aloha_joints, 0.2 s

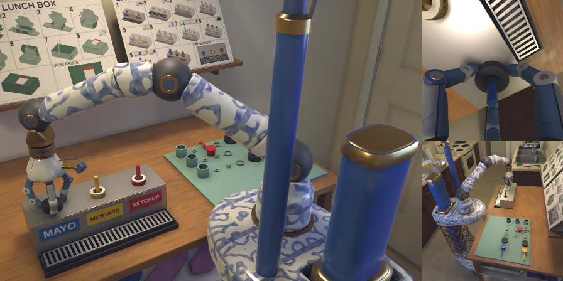R joints -51 50 9 63 -7 67 -55, 396 491 129, 0 1 -100, -41 91 1, 46, tips 0 -32 146, 25 17 146, -27 16 146. Torso joints 578. Base. Camera -550 630 790, 73 -49 -47, -54 -84 2
[-0.889, 0.864, 0.151, 1.101, -0.117, 1.174, -0.963, 0.32, 0.000, -0.032, 0.146, 0.025, 0.017, 0.146, -0.027, 0.016, 0.146, 0.578, 0.000, 0.000, 0.000]

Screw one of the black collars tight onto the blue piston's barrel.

[-0.937, 0.860, 0.053, 1.104, -0.038, 1.177, -0.522, 0.22, 0.000, -0.023, 0.143, 0.014, 0.008, 0.141, -0.013, 0.007, 0.141, 0.578, 0.000, 0.000, 0.000]
